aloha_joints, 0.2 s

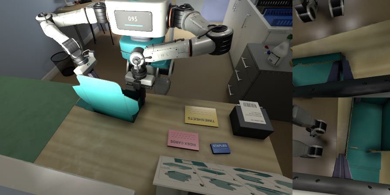R joints 90 59 -98 123 -85 65 -27, 373 -149 770, 1 35 -94, 100 -2 0, 0. L joints 95 34 -103 113 85 -78 -102, 416 113 760, 9 0 -100, 3 100 0, 9. Torso joints 227. Base. Camera 859 323 1335, -62 -25 -74, -31 95 -6
[1.666, 0.595, -1.797, 1.980, 1.483, -1.364, -1.775, 0.07, 1.575, 1.035, -1.716, 2.151, -1.484, 1.134, -0.470, 0.00, 0.227, 0.000, 0.000, 0.000]

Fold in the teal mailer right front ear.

[1.643, 0.591, -1.813, 1.965, 1.468, -1.346, -1.773, 0.00, 1.565, 0.951, -1.696, 2.021, -1.454, 1.148, -0.520, 0.00, 0.226, 0.000, 0.000, 0.000]
